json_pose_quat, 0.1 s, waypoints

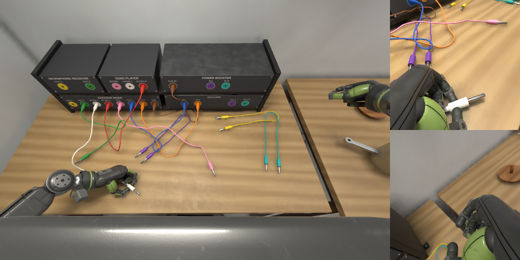R 463 -428 261, 54 52 -67, 56 -81 -18, 14, tips 17 27 106, 17 68 108, 6 44 74, -10 40 66, -22 39 59. L 231 235 -2, -29 -44 -85, -83 56 0, 1, tips 19 -33 106, 19 -54 108, 6 -44 66, -10 -41 59, -22 -41 53. Base. Head 0 58. Camera 89 -1 641, 53 0 -85, 0 -100 0
{"right": {"position": [0.463, -0.428, 0.261], "rotation": [0.197, -0.882, -0.235, -0.357], "gripper": 0.014, "thumb": [0.017, 0.027, 0.106], "index": [0.017, 0.068, 0.108], "middle": [0.006, 0.044, 0.074], "ring": [-0.010, 0.040, 0.066], "little": [-0.022, 0.039, 0.059]}, "left": {"position": [0.231, 0.235, -0.002], "rotation": [0.240, 0.453, -0.849, 0.130], "gripper": 0.001, "thumb": [0.019, -0.033, 0.106], "index": [0.019, -0.054, 0.108], "middle": [0.006, -0.044, 0.066], "ring": [-0.010, -0.041, 0.059], "little": [-0.022, -0.041, 0.053]}, "base": [0.000, 0.000, 0.000], "head": [0.002, 1.017]}

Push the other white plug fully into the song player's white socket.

{"right": {"position": [0.463, -0.429, 0.261], "rotation": [0.196, -0.882, -0.232, -0.359], "gripper": 0.015, "thumb": [0.017, 0.026, 0.106], "little": [-0.022, 0.040, 0.058]}, "left": {"position": [0.244, 0.236, 0.027], "rotation": [0.236, 0.520, -0.809, 0.137], "gripper": 0.000, "thumb": [0.020, -0.055, 0.092], "index": [0.025, -0.030, 0.090], "middle": [0.006, -0.044, 0.063], "ring": [-0.010, -0.042, 0.056], "little": [-0.021, -0.042, 0.052]}, "base": [0.000, 0.000, -0.001], "head": [0.009, 1.007]}
